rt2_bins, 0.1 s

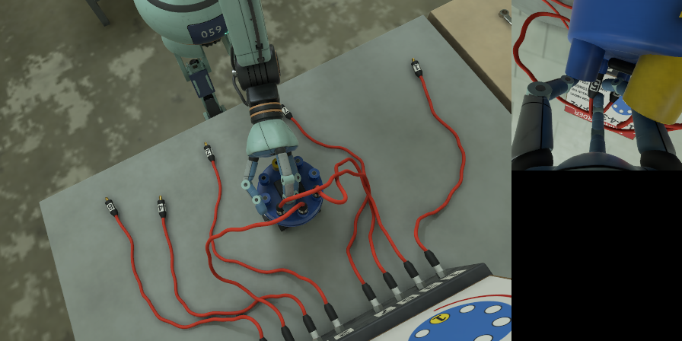R 614 -78 164, 91 -29 -29, 35 92 19, 31, tips 0 -38 149, 15 9 146, -12 10 148. Base. Camera 762 -129 784, -34 5 -94, 44 89 -11

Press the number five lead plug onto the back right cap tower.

0 127 130 130 128 129 128 198 128 128 128 128 128 128 124 129 129 128 128 128
